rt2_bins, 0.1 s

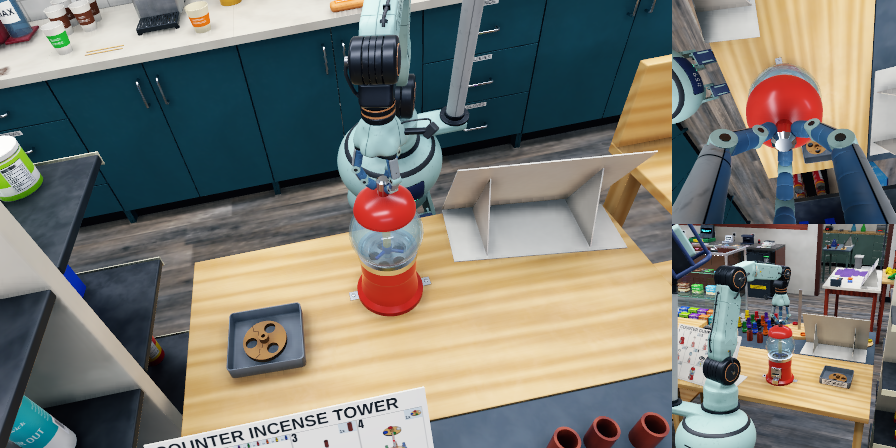R 394 -124 345, -1 0 -100, 72 -70 -1, 21, tips 0 -18 146, 17 8 146, -15 10 146. Base. Camera 1083 -255 939, -71 3 -70, 16 98 -12

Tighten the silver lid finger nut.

0 128 128 128 127 129 89 245 128 128 128 128 129 128 128 128 128 128 128 128
